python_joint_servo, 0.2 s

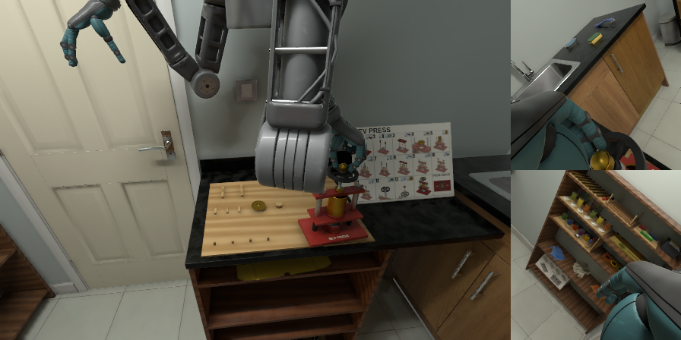R joints 10 11 -9 144 7 -115 16, 412 -206 1402, 0 0 -100, 100 0 0, 96, tips 15 -12 123, 21 106 124, 4 106 125, -13 107 122. L joints 14 19 -129 120 37 -98 -88, -185 127 1125, 0 1 -100, 76 -65 -1, 25, tips 15 -26 124, 24 -66 126, 6 -66 125, -10 -43 56. Torso joints 745. Base. Camera 250 593 1465, -28 -81 -51, -94 34 -2
right.servo_j([0.167, 0.199, -0.152, 2.510, 0.115, -2.002, 0.276])
right.gripper.move(0.096)
right.move_thumb(0.015, -0.012, 0.123)
right.move_index(0.021, 0.106, 0.124)
right.move_middle(0.004, 0.106, 0.125)
right.move_ring(-0.013, 0.107, 0.122)
left.servo_j([0.242, 0.323, -2.255, 2.090, 0.650, -1.707, -1.543])
left.gripper.move(0.025)
left.move_thumb(0.015, -0.026, 0.124)
left.move_index(0.024, -0.066, 0.126)
left.move_middle(0.006, -0.066, 0.125)
left.move_ring(-0.010, -0.043, 0.056)
torso.move(0.745)
base.move(0.000, 0.000, 0.000)

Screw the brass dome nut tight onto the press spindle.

left.servo_j([0.209, 0.580, -2.160, 2.214, 0.498, -1.420, -1.292])
left.gripper.move(0.032)
left.move_thumb(0.015, -0.022, 0.124)
left.move_index(0.024, -0.071, 0.126)
left.move_middle(0.006, -0.069, 0.125)
left.move_ring(-0.010, -0.040, 0.063)
